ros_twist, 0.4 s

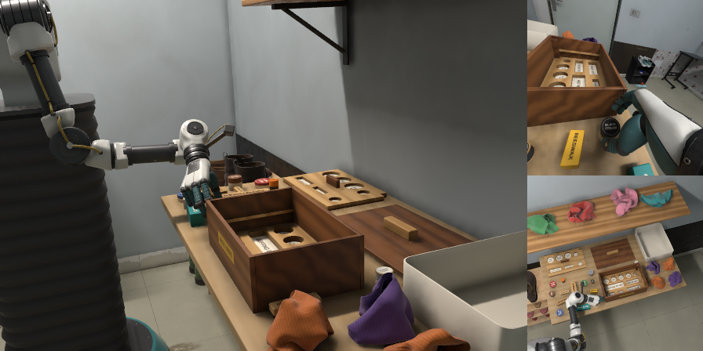R 381 -485 60, 27 -33 -90, -55 -82 13, 56, tips 15 11 124, 24 83 125, 6 83 125, -10 40 66, -21 39 60. Base. Camera 103 -1637 476, 32 91 -27, 94 -34 -6

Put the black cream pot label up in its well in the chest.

twist: {linear: {x: -0.001, y: 0.000, z: -0.059}, angular: {x: 0.00, y: 0.00, z: 0.00}}
gripper: {position: 0.056}
thumb: {thumb_x: 0.000, thumb_y: 0.000, thumb_z: 0.000}
index: {index_x: 0.000, index_y: 0.000, index_z: 0.000}
middle: {middle_x: 0.000, middle_y: 0.000, middle_z: 0.000}
ring: {ring_x: 0.000, ring_y: 0.000, ring_z: 0.000}
little: {little_x: 0.000, little_y: 0.000, little_z: 0.000}
cmd_vel: {linear: {x: 0.000, y: 0.000}, angular: {z: 0.000}}
